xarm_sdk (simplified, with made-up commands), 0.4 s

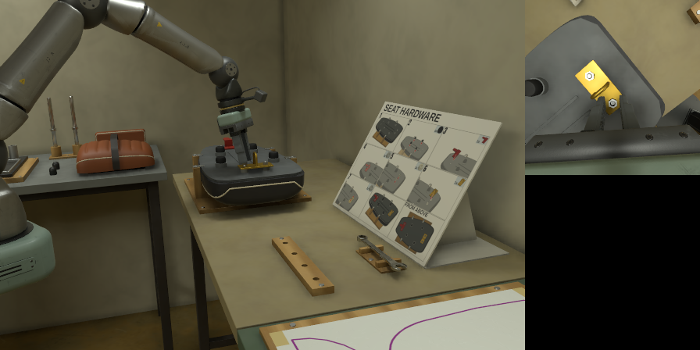R 632 -129 139, 7 -20 -98, -92 -39 1, 21. Base. Camera -273 -1050 418, 70 67 -25, 68 -73 -4
arm.set_servo_cartesian([631.5, -128.7, 139.0, 179.6, -12.2, -67.3])
arm.set_gripper_position(161)
base.move(0.0, 0.0, 0.0)

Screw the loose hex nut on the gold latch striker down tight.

arm.set_servo_cartesian([631.3, -128.1, 137.7, 179.6, 0.1, -52.1])
base.move(0.1, 0.0, 0.0)
